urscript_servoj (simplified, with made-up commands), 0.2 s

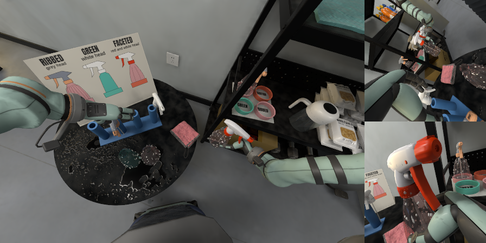R joints 53 93 -88 129 101 57 8, 469 -257 150, 37 78 -50, 90 -43 -1, 57, tips 13 6 105, 18 75 106, 4 78 105. L joints 78 73 -52 123 96 -52 -14, 544 103 252, 27 -9 -96, -3 99 -10, 54, tips 13 -6 104, 17 -73 105, 3 -73 105. Torso joints 12. Base. Head -12 34. Camera 333 -18 638, 42 -17 -89, -17 -98 10
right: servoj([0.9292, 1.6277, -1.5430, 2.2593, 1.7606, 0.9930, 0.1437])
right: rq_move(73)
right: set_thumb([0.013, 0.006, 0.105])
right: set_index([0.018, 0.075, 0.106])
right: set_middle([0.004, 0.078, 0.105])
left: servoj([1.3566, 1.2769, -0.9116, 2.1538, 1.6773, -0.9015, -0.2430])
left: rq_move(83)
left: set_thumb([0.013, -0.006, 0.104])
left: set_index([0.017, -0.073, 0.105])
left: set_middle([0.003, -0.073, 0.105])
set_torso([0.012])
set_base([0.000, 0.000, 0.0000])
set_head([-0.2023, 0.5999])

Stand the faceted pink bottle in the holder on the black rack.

right: servoj([0.8723, 1.7183, -1.5188, 2.2963, 1.8352, 1.2025, 0.1310])
right: rq_move(121)
right: set_thumb([0.017, 0.046, 0.094])
right: set_index([0.017, 0.050, 0.103])
right: set_middle([0.005, 0.062, 0.104])
left: servoj([1.3485, 1.3210, -0.8910, 2.0364, 1.9119, -0.9630, -0.5989])
